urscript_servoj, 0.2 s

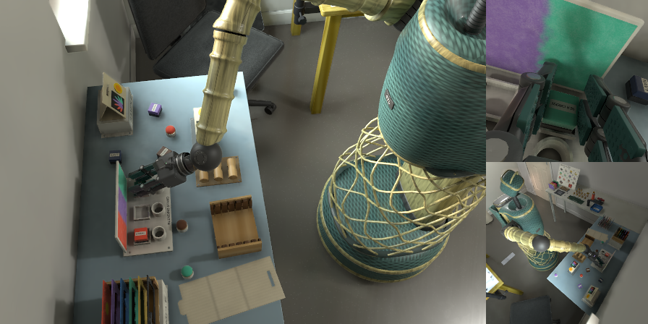R joints 116 1 38 91 43 53 126, 946 73 52, 87 -5 -48, -6 -100 0, 34. Torso joints 537. Camera 763 769 1240, -9 -51 -85, -98 18 -1
servoj([2.0266, 0.0254, 0.6693, 1.5956, 0.7421, 0.9215, 2.2073])
rq_move(178)
set_torso([0.537])

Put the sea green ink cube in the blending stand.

servoj([2.0235, 0.0292, 0.6716, 1.5971, 0.7330, 0.9216, 2.2169])
rq_move(153)
